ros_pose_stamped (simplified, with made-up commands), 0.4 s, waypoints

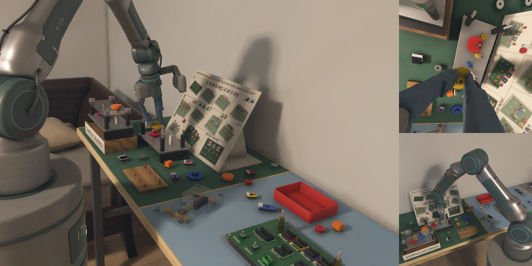R 341 502 927, 17 5 -98, 92 36 18, 19. Base. Camera 355 -786 1363, 10 93 -35, 100 -9 5
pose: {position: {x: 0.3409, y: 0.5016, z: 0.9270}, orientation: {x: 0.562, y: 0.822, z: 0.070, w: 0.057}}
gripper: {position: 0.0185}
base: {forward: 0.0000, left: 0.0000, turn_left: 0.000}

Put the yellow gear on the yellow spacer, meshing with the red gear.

pose: {position: {x: 0.3667, y: 0.5643, z: 0.9190}, orientation: {x: 0.516, y: 0.851, z: 0.083, w: 0.052}}
gripper: {position: 0.0127}
base: {forward: 0.0003, left: 0.0001, turn_left: 0.000}
